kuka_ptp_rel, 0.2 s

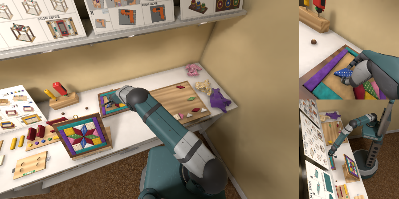R joints -53 73 68 0 25, 474 590 26, -14 22 -96, 84 55 0, 17, tips 15 25 125, 15 69 126, 7 45 66. Torso joints 724. Base. Head 9 56. Camera 10 184 864, 55 9 -83, 15 -99 0

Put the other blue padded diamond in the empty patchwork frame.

PTP_REL {A1 -0.11, A2 -0.13, A3 -0.60, A4 1.85, A5 -6.08}
GRIP(2.0)
